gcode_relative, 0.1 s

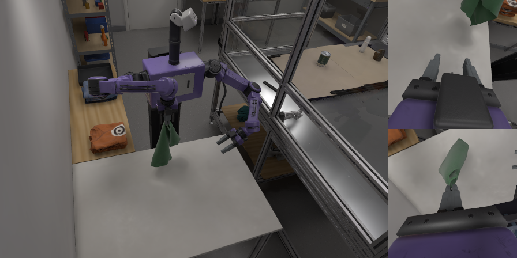R 418 -176 384, 0 0 -100, 23 97 0, 2. L 501 118 166, -8 -80 -59, -100 9 0, 58. Base. Camera 1357 -528 1329, -63 34 -70, 41 91 7

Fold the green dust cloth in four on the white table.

T1 G91 G1 X1.5 Y2.7 Z-6.5 A0.0 B0.0 C0.0 S0.0
T2 G91 G1 X0.5 Y0.4 Z-2.2 A0.5 B0.0 C0.0 S55.5
